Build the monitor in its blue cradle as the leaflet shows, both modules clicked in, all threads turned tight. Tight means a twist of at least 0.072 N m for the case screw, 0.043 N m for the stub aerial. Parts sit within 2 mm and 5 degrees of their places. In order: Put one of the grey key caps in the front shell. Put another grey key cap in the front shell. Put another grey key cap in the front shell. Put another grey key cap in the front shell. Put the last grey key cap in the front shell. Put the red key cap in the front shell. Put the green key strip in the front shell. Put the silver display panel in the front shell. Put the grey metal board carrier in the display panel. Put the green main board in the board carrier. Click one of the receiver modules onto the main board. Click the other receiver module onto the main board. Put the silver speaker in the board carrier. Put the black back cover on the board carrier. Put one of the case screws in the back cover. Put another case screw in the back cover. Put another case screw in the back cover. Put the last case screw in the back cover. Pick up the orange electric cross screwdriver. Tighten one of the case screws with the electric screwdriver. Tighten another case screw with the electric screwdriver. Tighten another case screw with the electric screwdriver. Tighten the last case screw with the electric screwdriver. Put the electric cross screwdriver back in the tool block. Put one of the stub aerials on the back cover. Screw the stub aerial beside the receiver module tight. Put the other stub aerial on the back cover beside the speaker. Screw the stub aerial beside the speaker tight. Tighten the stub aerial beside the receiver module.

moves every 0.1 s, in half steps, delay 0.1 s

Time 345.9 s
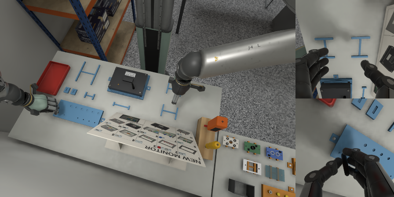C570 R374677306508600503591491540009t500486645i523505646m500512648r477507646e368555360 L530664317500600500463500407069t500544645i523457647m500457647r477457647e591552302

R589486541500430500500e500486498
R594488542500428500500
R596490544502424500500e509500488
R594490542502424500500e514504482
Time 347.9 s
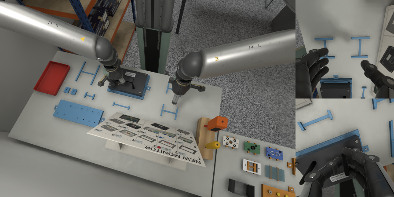C570 R453672340492600506415490552009t500486645i523505646m500512648r477507646e400556333 L530664317500600500463500407069t500544645i523457647m500457647r477457647e590552302

hold
R500504500499500506500
R500508498500500508500
R500510498501500506500
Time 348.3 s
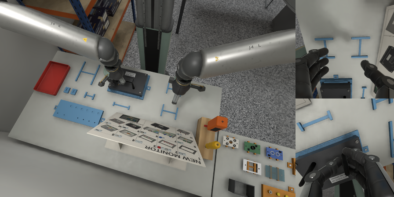C570 R453673340489599506415488552009t500486645i523505646m500512648r477507646e403557332 L530664317500600500463500407069t500544645i523457647m500457647r477457647e591552302

R500508502
R498506502
R498504502
R498502502
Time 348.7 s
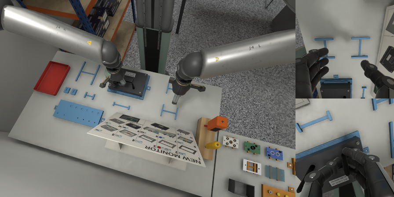C570 R453675340488599507416486552009t500486645i523505646m500512648r477507646e404558332 L530664317500600500463500407069t500544645i523457647m500457647r477457647e591552302

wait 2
R498500502
hold
R497502503
hold
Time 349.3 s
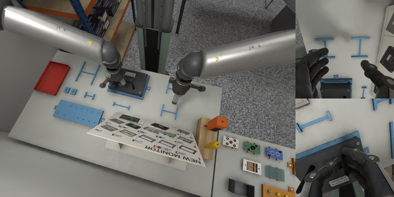C570 R453675340488599507416486552008t500486645i523505646m500512648r477507646e404558332 L530664317500600500463500407069t500544645i523457647m500457647r477457647e591552302

hold
R495502505493500487500i500499500m500492498r500499500
R493502506486508476500t500507498i500498499m500491497r500498499e413516549
R493500504488544482500t500509496i500497498m500490496r500497498e422532553
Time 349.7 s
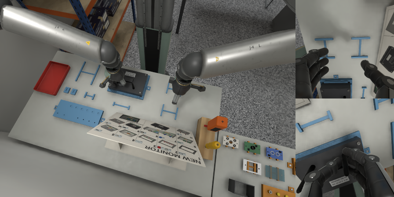C570 R453675340497600502416496554008t500486645i523504646m500512648r477506646e395560337 L531664316500600500463500407069t500544645i523457647m500457647r477457647e590552302

R493500504494584493500
R498500502498604498500t500508497m500490496
R502500500500608500500i500499500r500499500
R502500500500608502500
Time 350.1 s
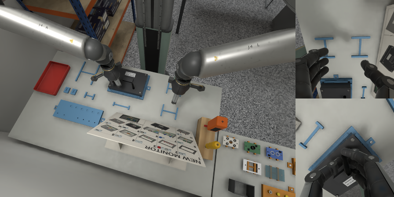C570 R452675340500600500472500596007t500488644i523502644m500513648r477504644e388566343 L530664317500600500463500407069t500544645i523457647m500457647r477457647e590552302

R500500502500606502500
R500502502500608500500e493522514
R498502500500606500500e494514510
R498500502500604500500e495510507
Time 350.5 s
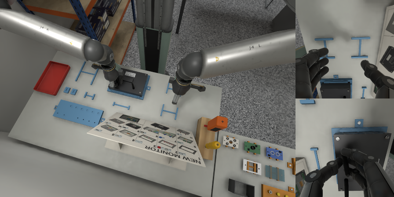C570 R452675340500600500541500591007t500488645i523501645m500513648r477503645e387571346 L530664317500600500463500407069t500544645i523457647m500457647r477457647e591552302

R500500502500608500500
R500500502500608500500
R498500502500606500500e495520515
R498500502500604500500
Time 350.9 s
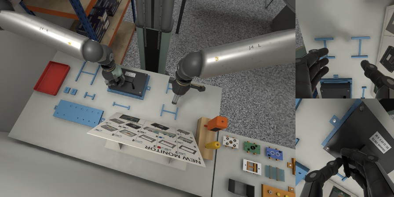C570 R452675340500600500594500533007t500488645i523501644m500513648r477503645e385575349 L530664317500600500463500407069t500544645i523457647m500457647r477457647e591552302

R498500502500608500500m500488495
R500500502500606500500e497510507
R500500500500606500500e500500500
R500500502502606500500e501492494
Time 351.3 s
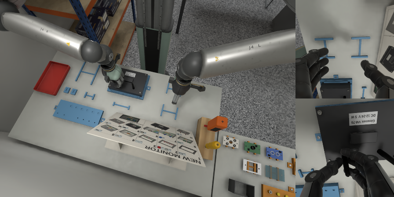C570 R452675340500600500589500454007t500487645i523501644m500513648r477503645e385577351 L530664317500600500463500407069t500544645i523457647m500457647r477457647e591552302

R498500502502608500500
R500500502500608500500e498510509
R500500502500600500500
R498500502500560500500
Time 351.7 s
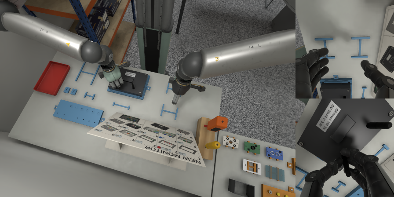C570 R452675340500600500519500402007t500487645i523501644m500513648r477503645e385579352 L530664317500600500463500407069t500544645i523457647m500457647r477457647e590552302

R498500502500520500500
hold
hold
R500498500498498500500t500506498m500490497
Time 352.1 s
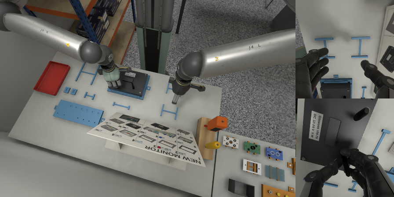C570 R452675340500600501510501401007t500487645i523501644m500512647r477503645e384580353 L530664317500600500463500407069t500544645i523457647m500457647r477457647e590552302

Rt500503499m500496499
R500498500500496500500t500500499m500501500
R500498500500486500500t500500499i500501500r500501500
R498500502500450500500t500500499i500502500m500501500r500502500
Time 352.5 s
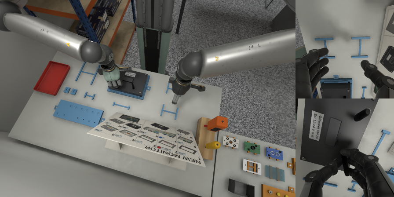C570 R452675340500600500514500401010t500485645i523501644m500513648r477503645e385579352 L530664317500600500463500407069t500544645i523457647m500457647r477457647e590552302

R498500502500414500500t500499500m500501500
R500498502500396500500t500498500i500503500m500503500r500503500e504478483
R500498502498394500500t500496500i500507501m500505499r500507501
R501498504498394500500i500511501m500503499r500509501e504476483
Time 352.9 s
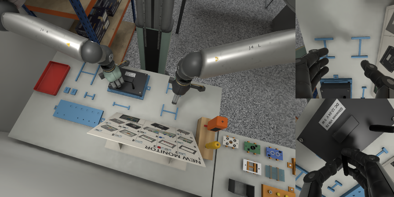C570 R452675340500600500570500428013t500484645i523504644m500515647r477506645e385576349 L530664317500600500463500407069t500544645i523457647m500457647r477457647e590552302

R501500504500392500500t500498500i500510502m500501500r500508502
R498500502500394500500t500501500m500499500
R498500502500392500500t500501500r500503501e503478485
R498498502500392500500i500502500
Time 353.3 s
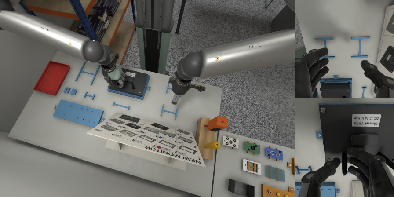C570 R452675340500600500600500501017t500482645i523514646m500517647r477514646e387571346 L530664317500600500463500407069t500544645i523457647m500457647r477457647e590552302

R500498502500394500500e510474481
R500498502500396500500i500501500
R498498502500394500500
R499500504500396498500e509472484
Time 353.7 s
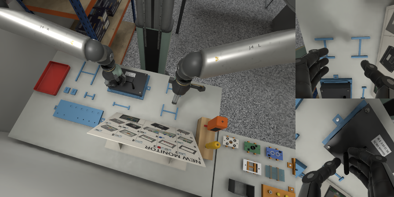C570 R452675340499600500560500580016t500483645i523516646m500516647r477516647e389566342 L530664317500600500463500407069t500544645i523457647m500457647r477457647e590552302

R498498502500396498500
R498498502498394500500
R500498502498394500500
R500498502500392500500e505492495
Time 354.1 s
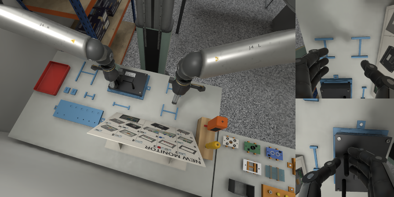C570 R452675340500600500495500600016t500483645i523516646m500516647r477516647e392560339 L530664317500600500463500407069t500544645i523457647m500457647r477457647e590552302

R498500502500394500500
R498500502500396498500e497502503
R500498502498396498500
R501498504498394500500e498502500
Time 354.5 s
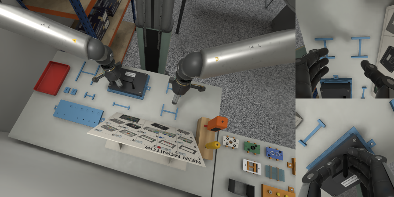C570 R452675340500600500424500565016t500483645i523516646m500516647r477516647e392560338 L530664317500600500463500407069t500544645i523457647m500457647r477457647e591552302

R500498502498396500500e498504502
R498500502500396500500e497502503
R498498500500394500500e498498500
R498500502500394500500
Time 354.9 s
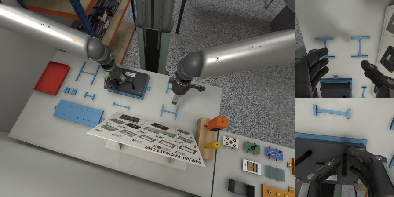C570 R452675340500600500401500490016t500483645i523516646m500516647r477516647e392560338 L530664317500600500463500407069t500544645i523457647m500457647r477457647e591552302

R500500502500402498500
R500498502500440498500
R498498502500478500500
hold
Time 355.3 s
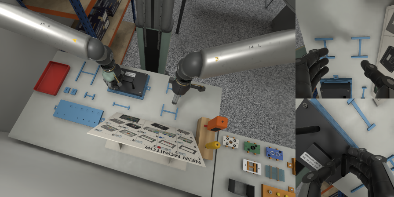C570 R452675340500600500422500438016t500482645i523516646m500516647r477516647e393557337 L530664317500600500463500407069t500544645i523457647m500457647r477457647e591552302

hold
Rt500502500i500499500m500498500r500498500
Rt500505500i500496500m500494500r500495500
Rt500501500r500495500
Rt500499500i500495500m500494500r500495500
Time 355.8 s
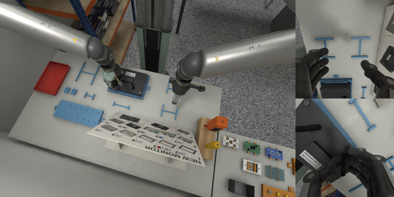C570 R452675340500600500422500438011t500484645i523513646m500512647r477512647e393557337 L530664317500600500463500407069t500544645i523457647m500457647r477457647e591552302

R498500502i500495500m500494500r500495500
Ri500495500m500499499r500495500
Ri500495500r500495500
Ri500495500m500500499
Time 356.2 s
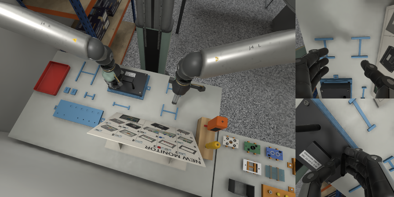C570 R452675340500600500422500438010t500482645i523508647m500510647r477506647e393557337 L530664317500600500463500407069t500544645i523457647m500457647r477457647e591552302

Rt500504498i500500499m500496499r500499499
Rt500508497i500499498m500494498r500498498
R500500502498494500500t500510496i500498498m500492498r500497498
R500500502498470500500i500498499
